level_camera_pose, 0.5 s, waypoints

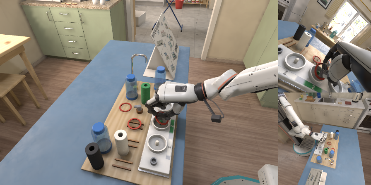R 60 525 449, -38 92 10, -89 -39 22, 0, tips 25 56 154, 27 78 156, 9 64 89, -14 61 79, -31 59 72. Base. Camera 606, -1 66 75, 100 2 0
R515631362462592510411461522000t500500500i500500500m500500500r500500500l500500500 B500500500

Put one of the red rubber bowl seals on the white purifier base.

R515632362462592510411461522000t501505497i501496498m500499500l501500500
